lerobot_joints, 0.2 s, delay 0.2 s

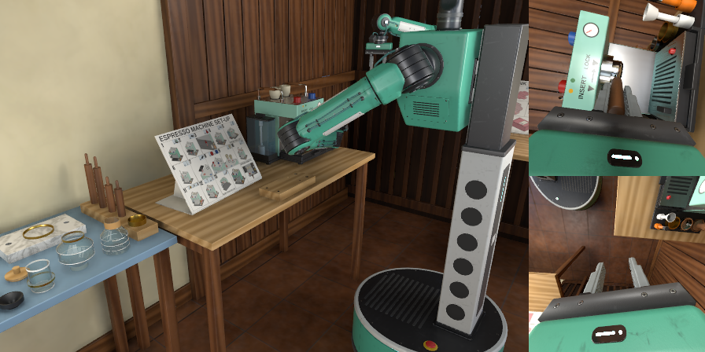R joints 105 72 -86 121 -77 103 125, 455 -361 406, 1 0 -100, 96 27 1, 43. L joints 55 23 -96 100 -46 -52 16, 619 -76 177, 85 -53 0, 0 -1 -100, 24. Torso joints 668. Base. Camera -387 1461 628, 60 -72 -35, -77 -64 -2
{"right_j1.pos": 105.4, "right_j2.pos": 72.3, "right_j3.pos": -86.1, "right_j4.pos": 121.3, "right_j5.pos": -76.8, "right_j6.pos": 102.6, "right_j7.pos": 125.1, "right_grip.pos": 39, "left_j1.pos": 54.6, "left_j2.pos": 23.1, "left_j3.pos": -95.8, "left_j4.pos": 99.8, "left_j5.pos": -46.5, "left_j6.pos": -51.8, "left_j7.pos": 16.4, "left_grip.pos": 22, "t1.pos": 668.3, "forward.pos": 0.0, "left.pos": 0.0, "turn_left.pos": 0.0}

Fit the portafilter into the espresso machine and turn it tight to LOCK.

{"right_j1.pos": 105.4, "right_j2.pos": 72.3, "right_j3.pos": -86.1, "right_j4.pos": 121.3, "right_j5.pos": -76.7, "right_j6.pos": 102.7, "right_j7.pos": 125.1, "right_grip.pos": 39, "left_j1.pos": 50.3, "left_j2.pos": 14.6, "left_j3.pos": -93.6, "left_j4.pos": 97.3, "left_j5.pos": -44.9, "left_j6.pos": -68.5, "left_j7.pos": 9.5, "left_grip.pos": 0, "t1.pos": 668.0, "forward.pos": -0.1, "left.pos": 0.0, "turn_left.pos": 0.0}
